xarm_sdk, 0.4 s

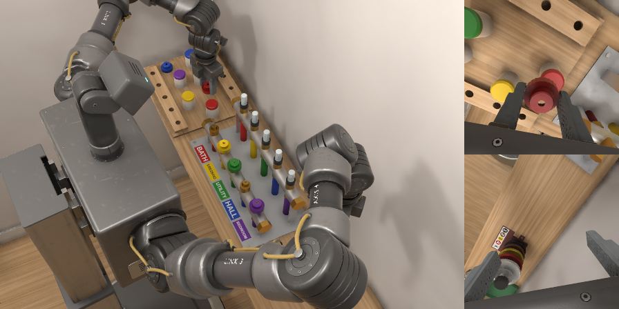R 405 -335 387, 0 0 -100, 76 65 0, 110. L 469 371 125, 1 0 -100, 18 -98 0, 41. Base. Camera -54 -722 1422, 28 51 -81, 87 -50 -1
right.set_servo_cartesian([405.4, -335.0, 387.3, -179.8, 0.0, 130.3])
right.set_gripper_position(850)
left.set_servo_cartesian([468.6, 371.2, 125.1, -179.9, -0.5, 10.4])
left.set_gripper_position(313)
base.move(0.0, 0.0, 0.0)

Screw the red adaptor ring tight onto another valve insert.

right.set_servo_cartesian([405.3, -335.0, 387.1, -179.8, 0.0, 130.3])
left.set_servo_cartesian([450.3, 325.2, 146.7, -180.4, 0.1, 59.0])
left.set_gripper_position(236)
